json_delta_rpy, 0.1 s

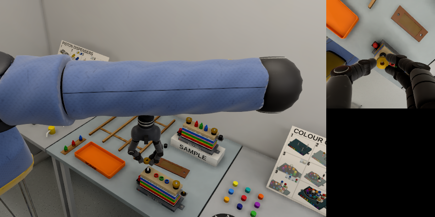R 520 -318 167, 2 -3 -100, 59 -81 3, 19, tips 0 -20 176, 15 21 178, -15 21 178. Base. Camera -131 -750 948, 72 41 -56, 54 -84 7

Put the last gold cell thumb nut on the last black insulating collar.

{"arm": {"position": {"x": 0.3, "y": -1.8, "z": -4.3}, "grip": 0.03}}
